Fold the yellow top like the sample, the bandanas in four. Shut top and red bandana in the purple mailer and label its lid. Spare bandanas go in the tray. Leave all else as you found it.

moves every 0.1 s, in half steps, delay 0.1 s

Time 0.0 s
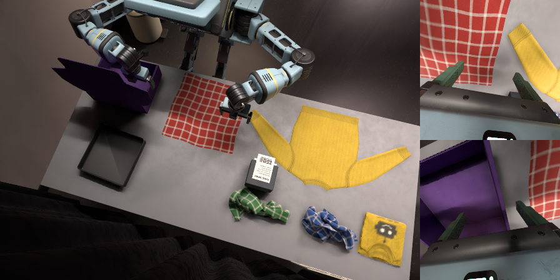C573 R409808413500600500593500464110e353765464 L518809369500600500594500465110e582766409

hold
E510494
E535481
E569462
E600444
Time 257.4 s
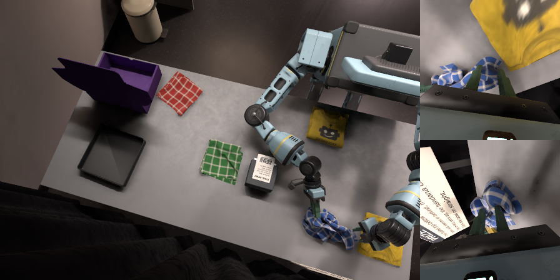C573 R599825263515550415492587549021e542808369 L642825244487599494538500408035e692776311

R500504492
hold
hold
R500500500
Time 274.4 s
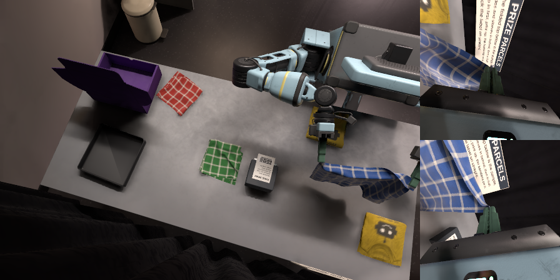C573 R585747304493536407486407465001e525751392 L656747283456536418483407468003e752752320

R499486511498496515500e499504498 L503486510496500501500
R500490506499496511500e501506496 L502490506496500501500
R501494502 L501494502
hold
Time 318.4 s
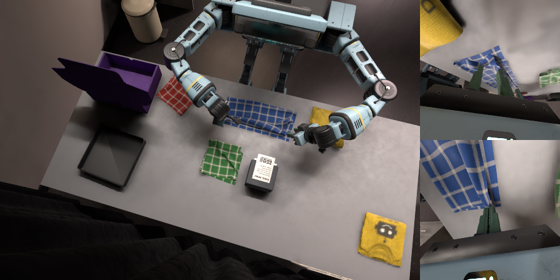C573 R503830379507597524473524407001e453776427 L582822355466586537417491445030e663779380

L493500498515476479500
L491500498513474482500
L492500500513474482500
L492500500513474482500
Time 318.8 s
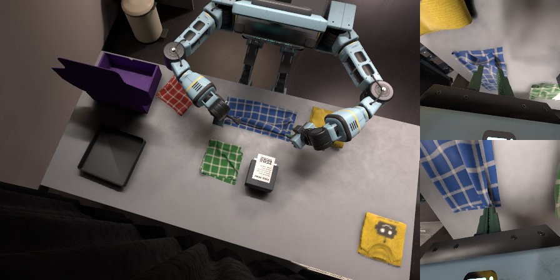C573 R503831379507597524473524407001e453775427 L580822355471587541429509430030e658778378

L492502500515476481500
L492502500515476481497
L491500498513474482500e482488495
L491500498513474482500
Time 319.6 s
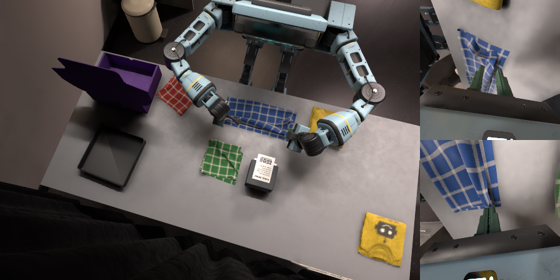C573 R503831379507597524473524407001e453775427 L577822354478584550468542415027e649775376

L490502501515476481500
L490504501515474479500
L490504501513474480500
L492504502513474482500e484496496
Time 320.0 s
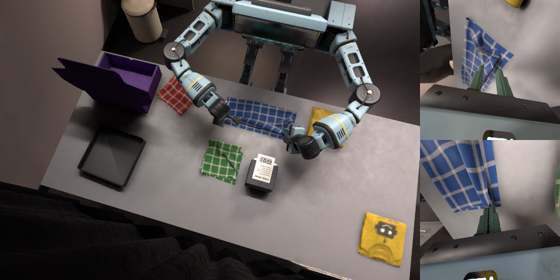C573 R503831379507597524473524407001e453775427 L575823355480581554492554416027e644775374

L490506503515474481500e482498497
L490506501515474481500e483498499
L490506503514476483500
L490510503512480484500
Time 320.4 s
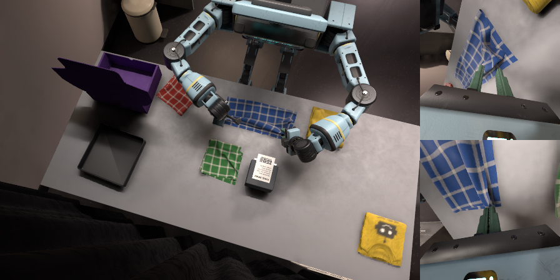C573 R503830379507597524473524407001e453775427 L573824355480578559516562423027e640775374

L491528505507488490500
L490542507
L489534514
L487516520
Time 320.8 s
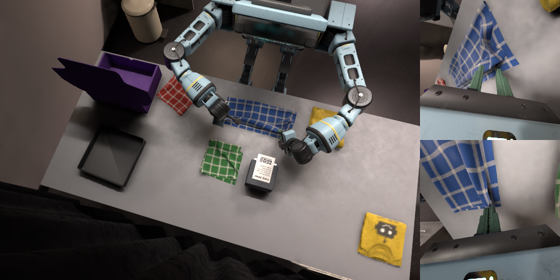C573 R503831379507597524473524407001e453775427 L571831356480576561525564428027e638778373

L489504526
L490502530
L493500527
L495500520
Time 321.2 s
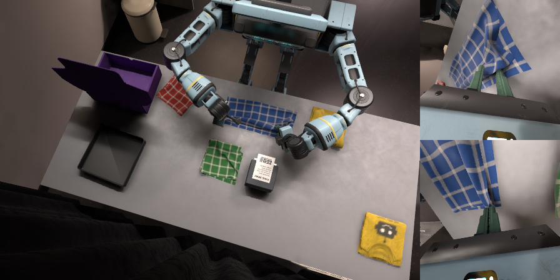C573 R503831379507597524473524407001e453775427 L568832362480577561525564427027e640779374

L497500511
hold
hold
hold
L500502500500500500489
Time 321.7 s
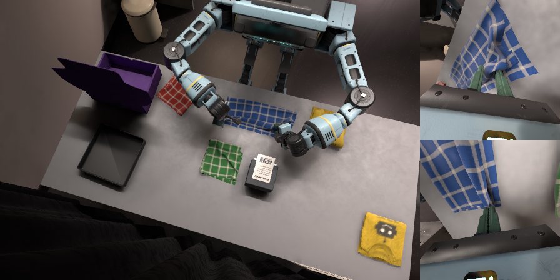C573 R503831379507597524473524407001e453775427 L568832364480577561525564427027e641779374

L499504498500498500481
L501504498e502498499
L501504498501500502500e500496500
hold
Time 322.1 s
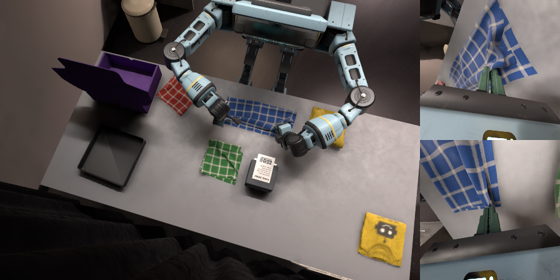C573 R503831379507597524473525407001e453775427 L568833364479577561525564428006e641779374

hold
hold
hold
L500500500500500500497
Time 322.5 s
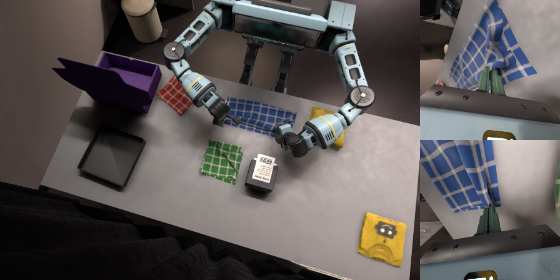C573 R503831379507597524473524407001e453775427 L568833364479576561525565428006e641779374

hold
L500500500499500498500
hold
hold
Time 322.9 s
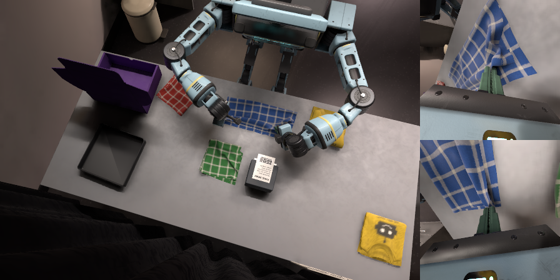C573 R503831379507597524473524407001e453775427 L568833364479577561525564428002e641779374

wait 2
R500496500 L500496500496502501500
R501492502498500501500 L502492499494506500500
R501488504 L502490501491508498500
R499486504496500501500 L502488501487510500500
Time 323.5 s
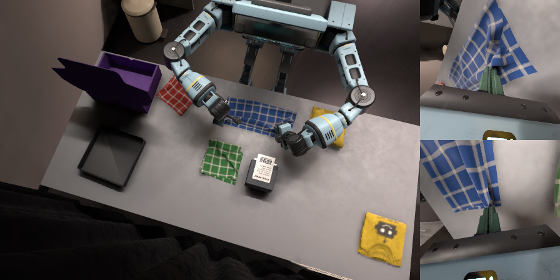C573 R503830379506597523473524407001e453775428 L568832364481578559524563426002e641778374

R500482506496500501500 L503484503484514501500
R502478508496500501500 L504482505483516499500
R503478510496500501500 L504480505481516499500
R503478510496500501500 L504482507481518499500
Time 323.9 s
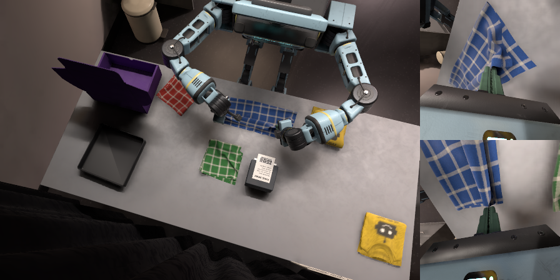C573 R503826380506598520472521406001e451773429 L568829364486584552517554417002e641774374

R503480512494500502500 L504482507481518499500
R504480513494500502500 L505484509481516499500
R504480513494500502500e491480511 L505484509479516500500e510470507
R504478515492500502500 L505486511479516500500
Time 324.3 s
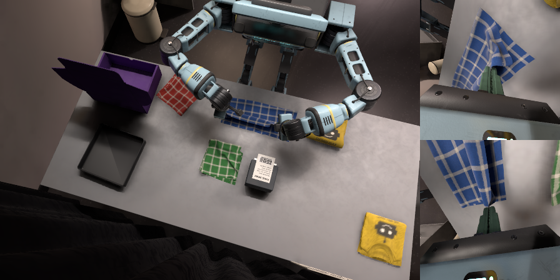C573 R504822383504599516472517405001e450770431 L569825366493591541506541409002e643769375

R506480519492500502500 L506486515480516502500
R506480521492500502500 L507484517480516502500
R507480523492500502500 L507484517478514502500
R507480523492500502500 L508486519480514502500
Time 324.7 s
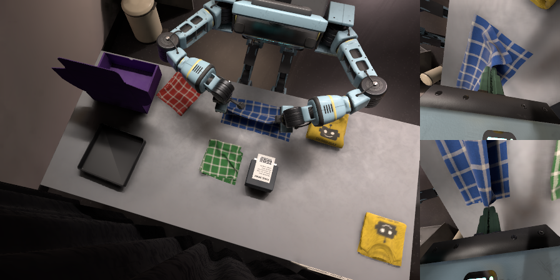C573 R505817387503599511472511405001e447767433 L570821369496596527494526404002e646763376

R507482525492500502500 L508488521480516502500
R508486527492500502500 L509490522480516502500
R508490529490500503500 L509492522480514502500
R507492529490500503500 L509496522480514502500e514476511
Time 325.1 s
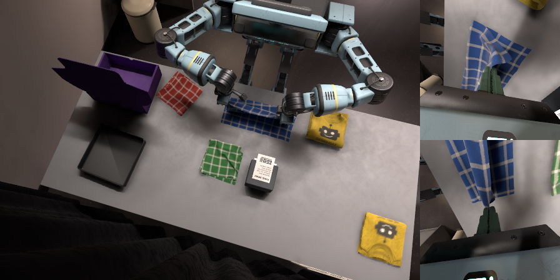C573 R507813392501600505472505404001e445764436 L572819373497599511483511402002e649760378

R507496529492500502500 L509498522481510499500e509480508
R507502529494498502500 L509500522483506499500e508486506
R509506531494500502500 L509504524485504498500
R510508535494500502500 L510508526485502498500
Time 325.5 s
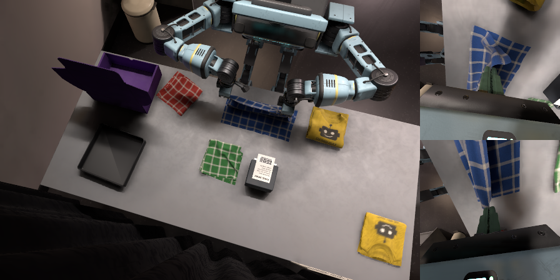C573 R508812398499600498472498404001e443763439 L574818378496600497475496403002e652756380

R511510536494500502500 L510508528485502498500
R509514537492500502500 L510508528485502500500
R508516535492500502500 L508512527485502500500
R508516533495500504500e497494505 L508514527485502498500
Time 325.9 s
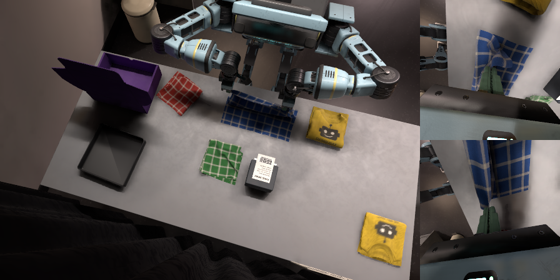C573 R511815406498600493472493404001e441763441 L576820384497599486474486405002e652754380

R509518531497500503500 L507514525487502498500
R508520529496500501500 L509514522491500498500
R508522529 L508516519493500498500
R505524526498500501500 L506520519493500498500
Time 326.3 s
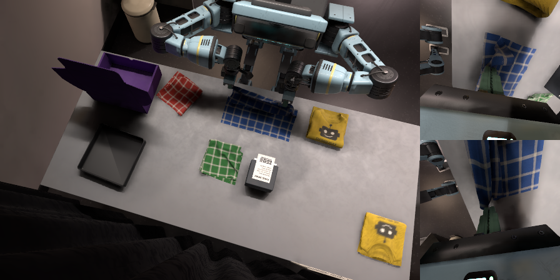C573 R513819413497599489472488405001e441763442 L577823390497597477473477407002e650753380

R504524522 L505520517493500498500e482498495
R503522518498500501500 L506518513e487496498
R504516513 L503512510498500499500e489500497
R503512510499500502500 L504510507498498499500e491504496
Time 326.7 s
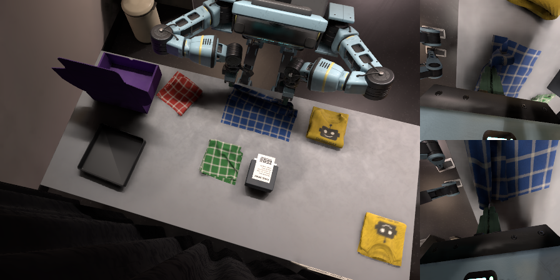C573 R514824417497599488472487405001e441765441 L578827393498596473472473408002e647753379

Le496500499
hold
hold
hold
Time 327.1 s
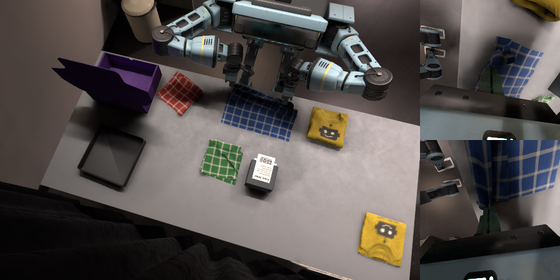C573 R514825419496599487472486405001e441766441 L579828394499596472473473408002e646754379

L499508504
L498514509502500499510
L498514509504500499505
L498510509506500498512
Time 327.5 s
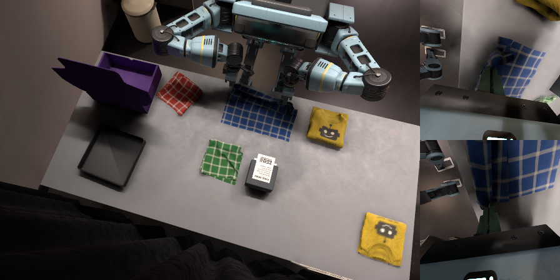C573 R514825419496599487472486405001e441766441 L578830395499596472473473407011e645755378

L499502504510500497500
L498490501513500496517
L501472496518500499500
L502460493523502500500
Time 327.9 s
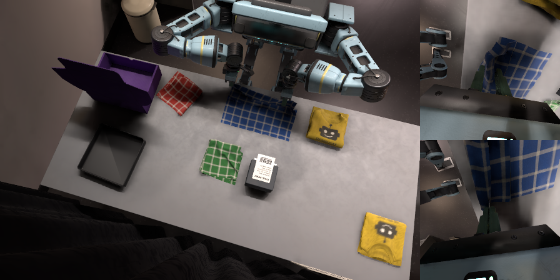C573 R514825419496599487472486405001e441766441 L578830396501598479473480406024e645755378

L503454489525502499500
L502456485525500499500
L501470481525498499500
L502484479527498498500e513512500
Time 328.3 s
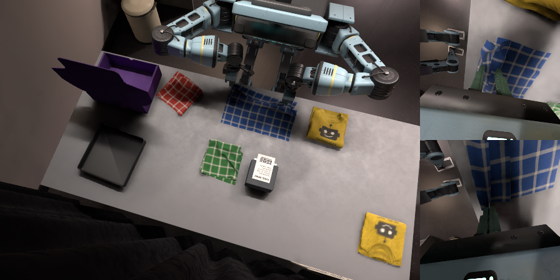C573 R514825419496599487472486405001e441766441 L578821394501600497472497404024e652755380

L502496472530496495500e503514497
L502500464529494493500
L500502458529494493500
L499502454529494493500
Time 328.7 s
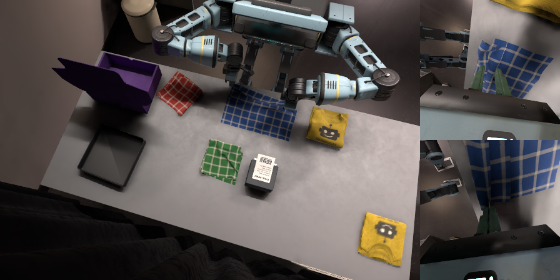C573 R514825419496599487472486405001e441766441 L579819388504598518475518405024e653758380

L500504456529494493500
L500504458529494493500
L500502465529494493500
L500504473529494493500e474518491
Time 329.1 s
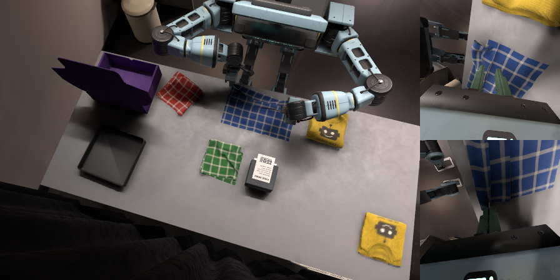C573 R514825419495599487472486405001e441766441 L579819378507591540481540411024e649764377

L501510483529496493500e470518490
L499516490527496494500
L500522494526496495500
L501522496522498496500
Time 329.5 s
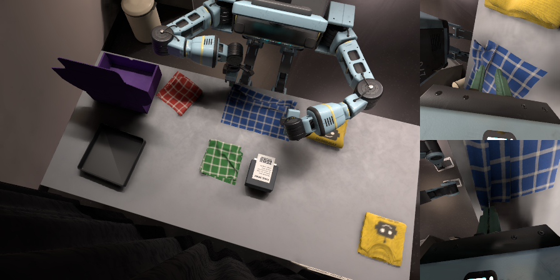C573 R514825419495599487472486405001e441766441 L579821374509580559486560421024e643768375

L501520498515498496500
L500514500510498497500
hold
L500502500502500499500
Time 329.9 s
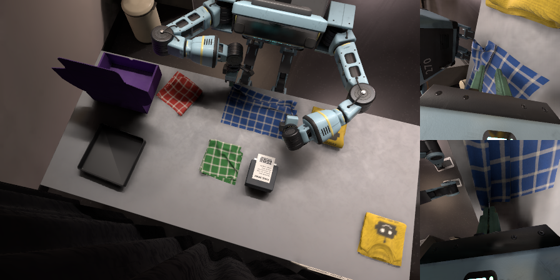C573 R514825419496599487472486405001e441766441 L579825373510572569490570429024e639774374

hold
hold
L502498501498496501500
L505496503498490499500
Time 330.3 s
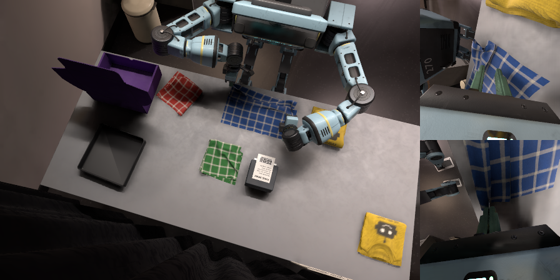C573 R514825419496599487472486405001e441766441 L579826373510571570490571430024e639774374

L509494504498484499500
L514492504498480499500
L516492506498476501500
L519492507496472499500
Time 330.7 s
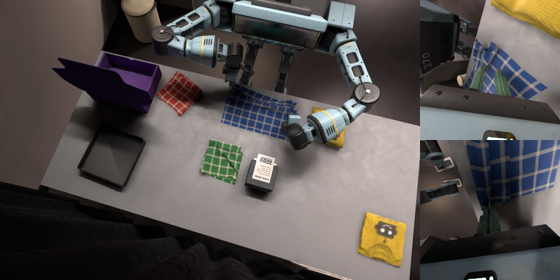C573 R514825419496599487472486405001e441766441 L581824374503572569498569428024e645773375

L519494509496468499500e558484519
L518494511496466499500e558488521
L516496512496466499500e559496522
L514498513498468499500e557500525
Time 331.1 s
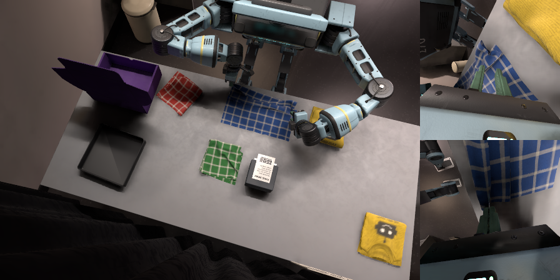C573 R514825419496599487472486405001e441766441 L585823376488574566515567427024e657771379

L512496513496468499500e553494526
R500500500 L510498514496468499500e552492529
L511502516498468501500
L509502516500468500497
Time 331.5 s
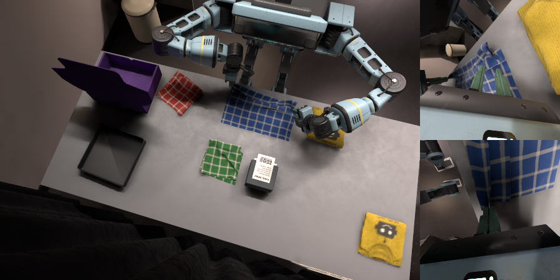C573 R514825419496599487472486405001e441766441 L588823379473577558533564431024e669770384

L507506517500466500500
L505508517501466502500
L508512519502468501500
L508514519502468501500
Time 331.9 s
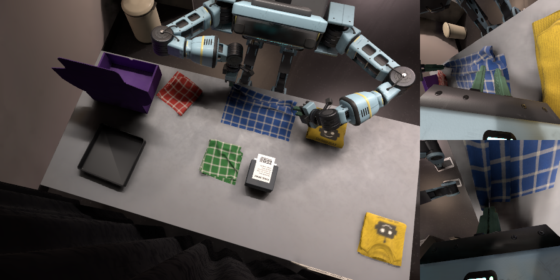C573 R514825419496599487472486405001e441766441 L589824383459576550549565441021e679772391

L508516519502468501500
L508518519501470502500
L505518517501472502500e530502531
L504516515502476501500e525502528
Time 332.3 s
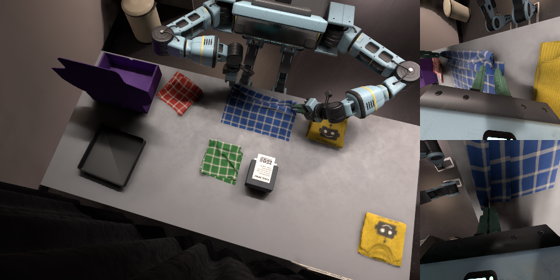C573 R514825419496599487472486405001e441766441 L591827387447575539560566455021e688774399

L503510512500484500500
L502508508500488500500
L501504504
hold
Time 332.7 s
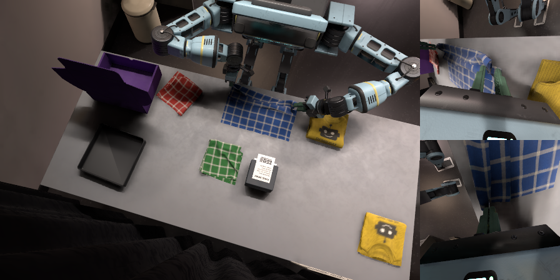C573 R514825419496599487472486405001e441766441 L591830390442575532565567464021e692775403

hold
hold
L500498500498504499500
L499496498494508495497
L501492498492512494500
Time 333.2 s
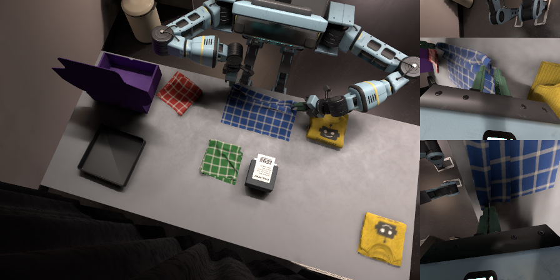C573 R514825419496599487472486405001e441766441 L592830390442575532565566464021e692775404

L501490498488516493500
L501488498485520492500
L499488498485524490500
L499490498482526489500
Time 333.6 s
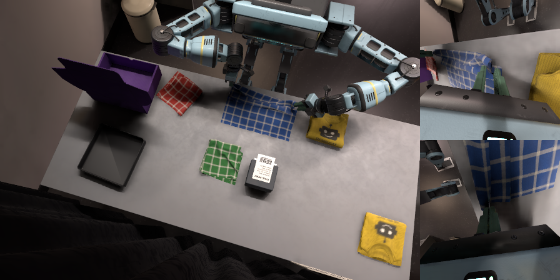C573 R514825419495599487472486405001e441766441 L592828390450580532564559451018e690773401

L499494498482526489500
L499496498483528492500
L499500498486530494497
L498502499486530494500e478482481
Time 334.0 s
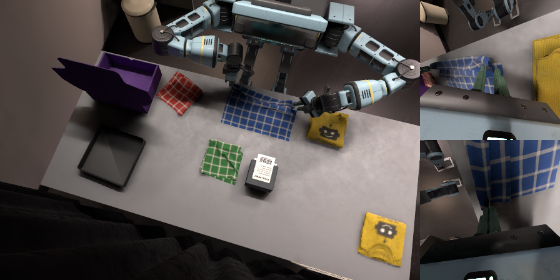C573 R514825419495599487472486405001e441766441 L592826389462588530556547432018e685769396

L498500499486530494500
L498500499484530494500
L496500499484530494500
L496500501485530492500
